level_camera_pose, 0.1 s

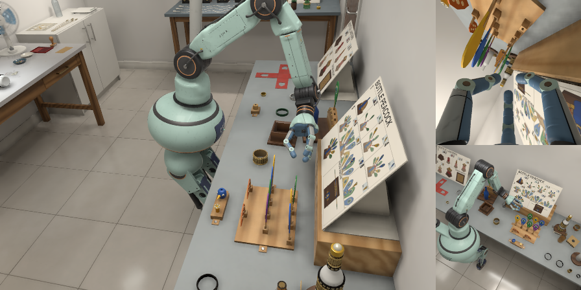R 221 708 881, -22 41 -89, 97 0 -24, 31, tips 0 -24 146, 20 12 146, -20 12 147. Base. Camera 1650, -4 59 81, 100 8 0
R555677470478541411597500476031t500500500i500500500m500500500 B500500500

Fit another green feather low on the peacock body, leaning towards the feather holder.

R554678469478541411597500476031
